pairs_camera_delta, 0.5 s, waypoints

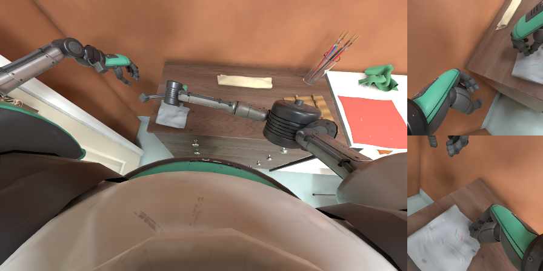R -123 -153 642, 1 37 93, -14 -92 37, 0, tips 13 40 125, 21 48 125, 4 50 126, -13 51 122, -28 53 109. L -318 -247 604, 0 39 92, -62 73 -30, 23, tips 15 -28 124, 21 -66 125, 4 -66 125, -13 -65 122, -28 -68 109. Base. Head 9 66. Camera 720, 0 -38 -92

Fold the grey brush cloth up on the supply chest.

R: position x=+7 y=+4 z=+8 rotation rx=-0.5 ry=+0.0 rz=+0.0 thumb thumb_x=+2 thumb_y=+3 thumb_z=-1 index index_x=+1 index_y=+3 index_z=+1 middle middle_x=+0 middle_y=-1 middle_z=+0 ring ring_x=+0 ring_y=+0 ring_z=+0 little little_x=+0 little_y=+0 little_z=+0 | L: position x=+0 y=+0 z=+0 grip=+1 thumb thumb_x=+0 thumb_y=+0 thumb_z=+0 index index_x=+0 index_y=-1 index_z=+0 middle middle_x=+0 middle_y=+0 middle_z=+0 ring ring_x=+0 ring_y=+0 ring_z=+0 little little_x=+0 little_y=+0 little_z=+0 | base forward=+0 left=+0 turn_left=+0.0 | head pan=-0.2 tilt=-0.1
